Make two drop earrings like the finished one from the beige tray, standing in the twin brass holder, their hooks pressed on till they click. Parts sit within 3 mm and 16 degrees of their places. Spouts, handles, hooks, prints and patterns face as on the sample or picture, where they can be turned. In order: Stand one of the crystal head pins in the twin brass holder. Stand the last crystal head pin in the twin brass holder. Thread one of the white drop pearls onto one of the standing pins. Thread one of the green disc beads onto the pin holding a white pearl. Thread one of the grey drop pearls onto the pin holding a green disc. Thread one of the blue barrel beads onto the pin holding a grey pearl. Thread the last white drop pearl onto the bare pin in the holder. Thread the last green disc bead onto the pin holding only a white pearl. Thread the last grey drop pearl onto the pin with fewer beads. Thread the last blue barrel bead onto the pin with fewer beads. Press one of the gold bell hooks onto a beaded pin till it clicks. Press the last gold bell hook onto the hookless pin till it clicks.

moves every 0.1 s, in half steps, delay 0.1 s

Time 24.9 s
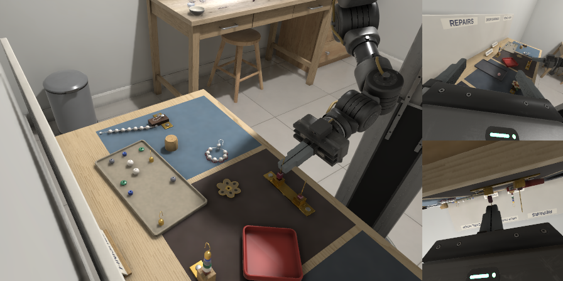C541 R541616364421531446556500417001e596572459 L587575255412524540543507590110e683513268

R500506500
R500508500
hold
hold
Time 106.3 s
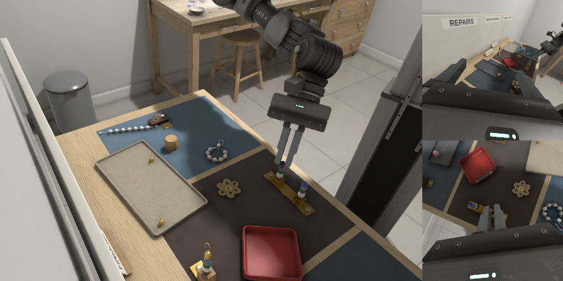C541 R540613363475579443408500540009e517556458 L587575255412524540543507590110e683513268

hold
hold
hold
R500500500500500500510
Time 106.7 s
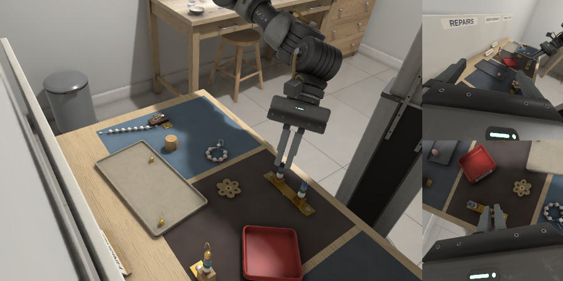C541 R540613363475579443408500540009e517556458 L587575255412524540543507590110e683513268

R500500500500500500509
hold
hold
hold
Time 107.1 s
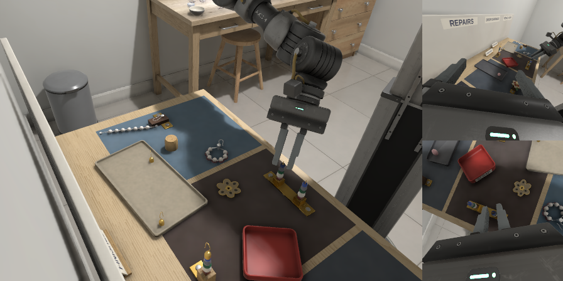C541 R540613363475579444408500540018e517556458 L587575255412524540543507590110e683513268

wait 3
R500490500
R500472500
R492462495498496500500
R477466488496492502500
R454478476492488503500
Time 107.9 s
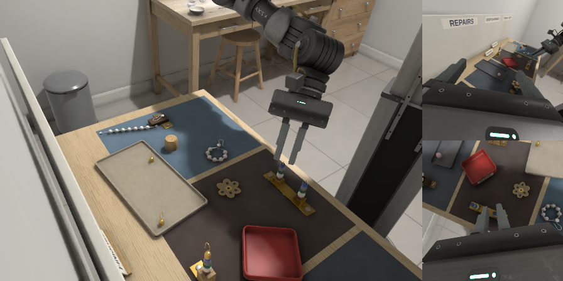C541 R539608362476578442408500538018e513553459 L587575255412524540543507590110e683513268

R431488463490484503500
R416494456492480501500
R408500455498480500500
R408506457508484497500
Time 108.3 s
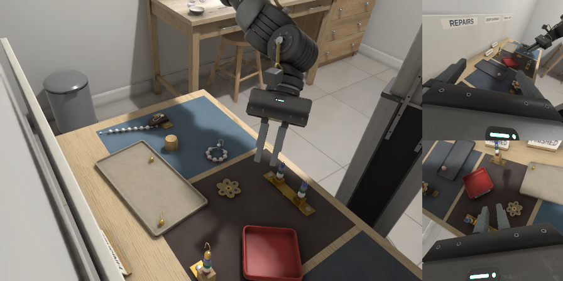C541 R527605355480574436404500529018e504545458 L587575255412524540543507590110e683513268

R408508457518486496500
R407508459525488494500
R407508461527490494500
R407508461527490494500
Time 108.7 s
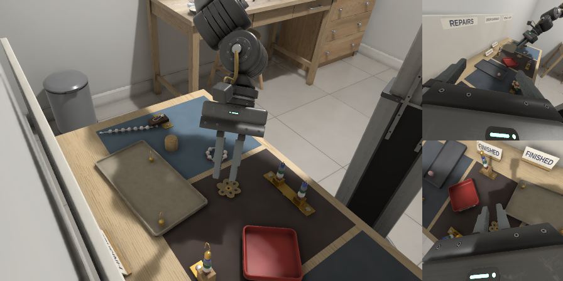C541 R506607345490582444402500518018e494534442 L587575255412524540543507590110e683513268

R407508461526488496500
R415510466524490496500
R430516471520492498500
R452522481514494499500
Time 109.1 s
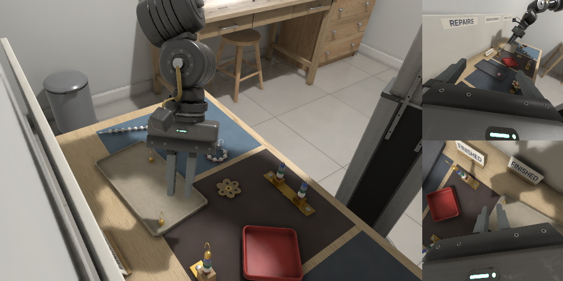C541 R487609337496591458401501511018e492528424 L587575255412524540543507590110e683513268

R475528492508498501500
R492524499504500500500
hold
hold
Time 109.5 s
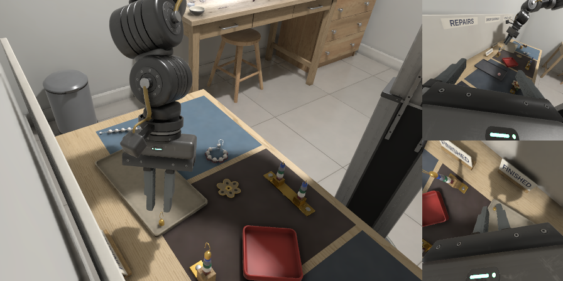C541 R482614335497593463400501509018e493529418 L587575255412524540543507590110e683513268

R500500502
hold
R500508498
R500522496
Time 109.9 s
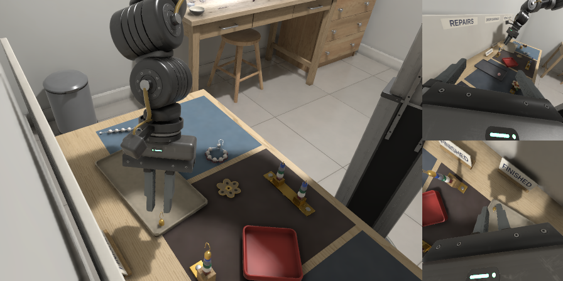C541 R482614335497593463400500509018e493529419 L587575255412524540543507590110e683513268

R500534496
R500542498
R500538500
R500530502
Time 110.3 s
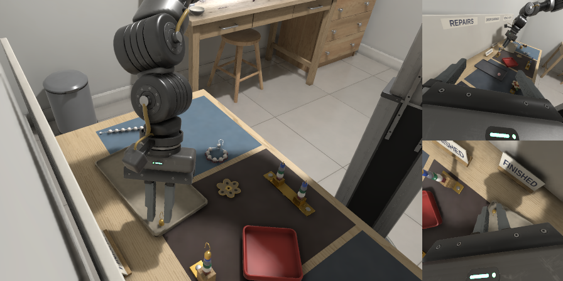C541 R482622335497593463400500509018e496532416 L587575255412524540543507590110e683513268

R500516500
hold
hold
hold
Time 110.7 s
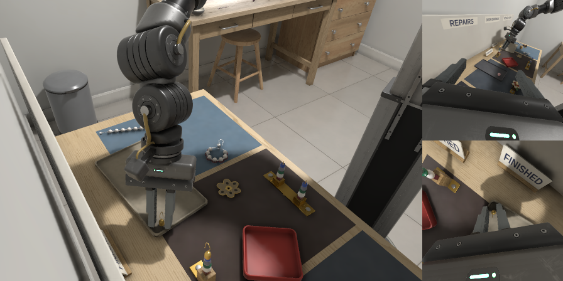C541 R482624335497593463400500509018e497533415 L587575255412524540543507590110e683513268

R500500500500500500482
hold
hold
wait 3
R502478500500496500500
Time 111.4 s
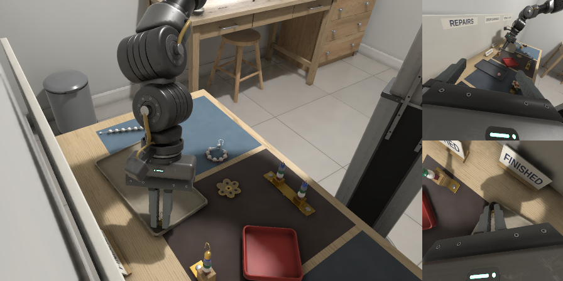C541 R482624335497593463400500509009e497533415 L587575255412524540543507590110e683513268

R508454503500490500500
R527438507500478500500
R553440515500468500500
R577452519500464500500
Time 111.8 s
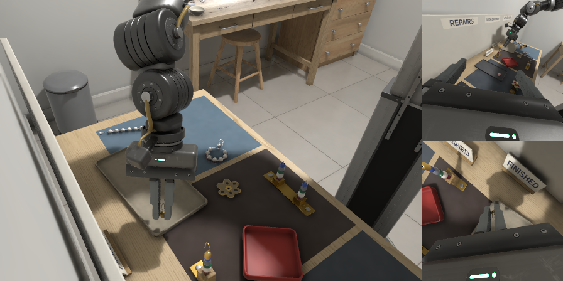C541 R485617335499593463400500502009e494530418 L587575255412524540543507590110e683513268

R588466522500462500500
R596478523500460498500
R596482525500460498500
R598484525500462498500
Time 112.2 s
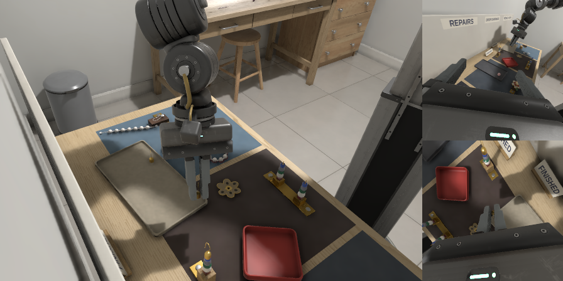C541 R502609339509593463403499475009e491527423 L587575255412524540543507590110e683513268

R598484525500462500500
R598486525502460500500
R598484525500460498500
R598484525500460498500
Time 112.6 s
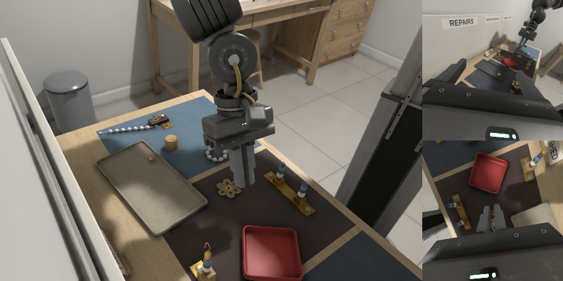C541 R522605345518593468414499450009e491527424 L587575255412524540543507590110e683513268

R594488525500462500500
R586492522500466500500
R574500521502472498500
R549510515502480498500
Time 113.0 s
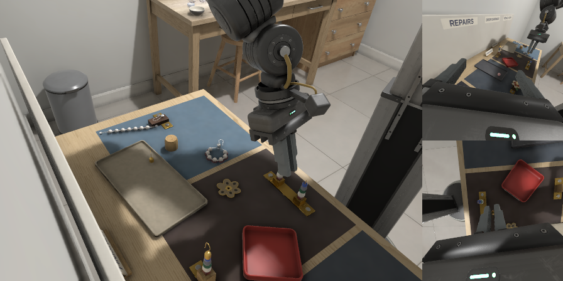C541 R541603350526593473430499428009e493529421 L587575255412524540543507590110e683513268

R526518506500490500500
R508516503
R500508502500500500500
hold
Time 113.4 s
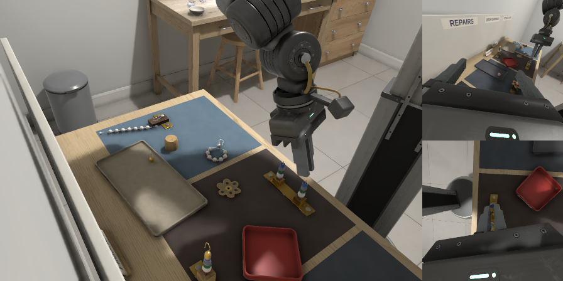C541 R548606352529593476437500422009e495531419 L587575255412524540543507590110e683513268

hold
R513502495
R523504490
R521506492
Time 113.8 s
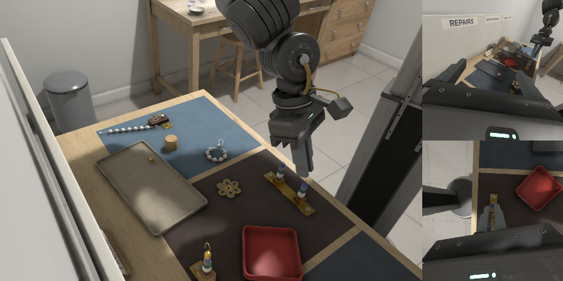C541 R549606352529593477437500422009e496532417 L587575255412524540543507590110e683513268

R510506497
R502508500
R500508500
R500508500
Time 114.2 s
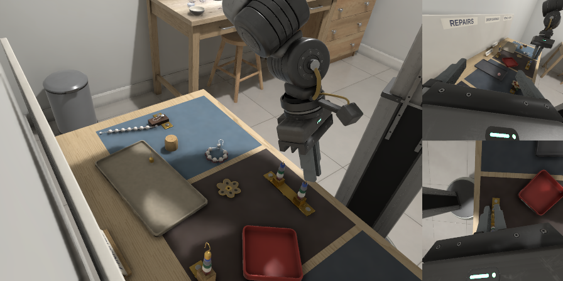C541 R551607351529593477437500422009e497533416 L587575255412524540543507590110e683513268

R500508500
R500508500
R500506500
hold
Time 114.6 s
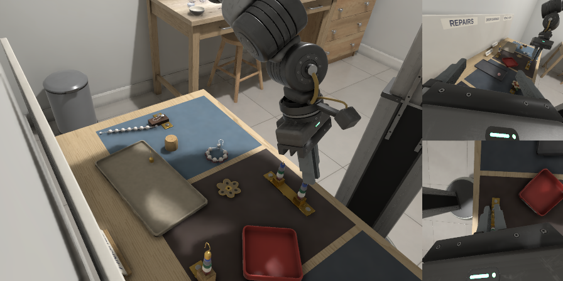C541 R551609351529593477437500422009e497534417 L587575255412524540543507590110e683513268

hold
hold
R500506500
R500510500
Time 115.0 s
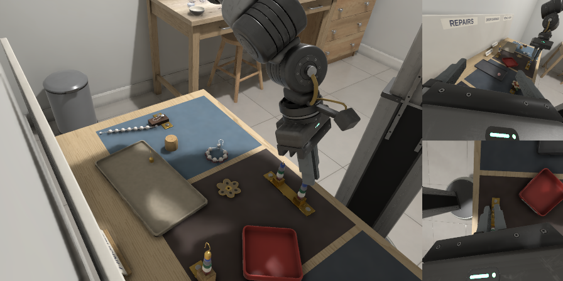C541 R551610351529593477437500422009e497534417 L587575255412524540543507590110e683513268

R500510500
R500510502
hold
R500512502
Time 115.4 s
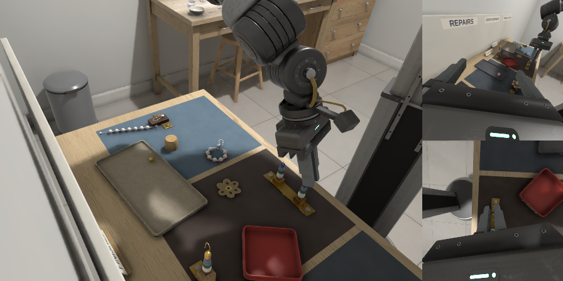C541 R551610351529593476437500422009e498535417 L588575255412524540543507590110e683513268

R500512502
hold
hold
hold
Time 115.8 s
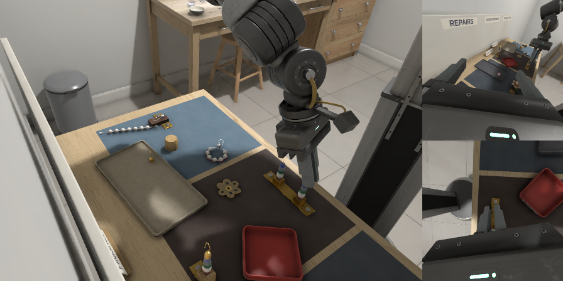C541 R551611350529593476437500422009e498535417 L587575255412524540543507590110e683513268

R500506502
R498502502
R498498502
R498494502
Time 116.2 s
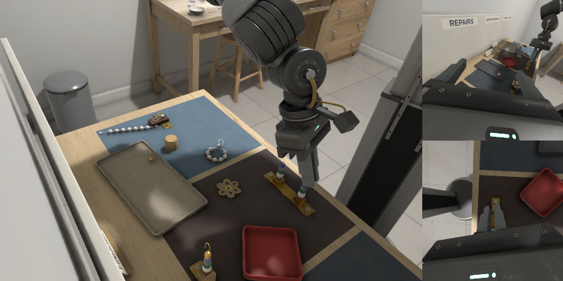C541 R551611351529593477437500422009e497535417 L587575255412524540543507590110e683513268

R500490502
R500490500
R500494500
hold
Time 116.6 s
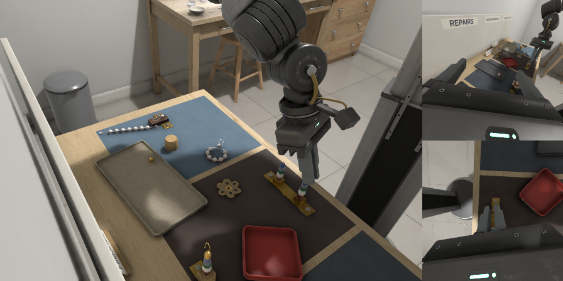C541 R551609351529593477437500422009e497534417 L587575255412524540543507590110e683513268

hold
R500504500
R500508500
R500510500
R500508500
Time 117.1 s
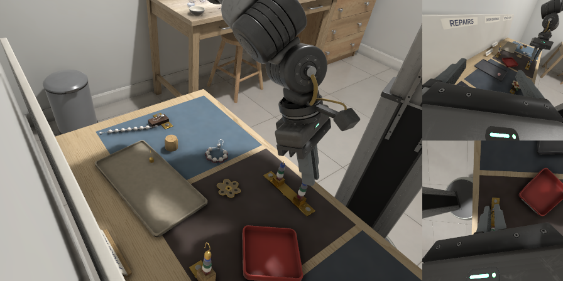C541 R551610351529593477437500422009e497534417 L587575255412524540543507590110e683513268

hold
hold
R500502502500500500510
R500502502500500500509
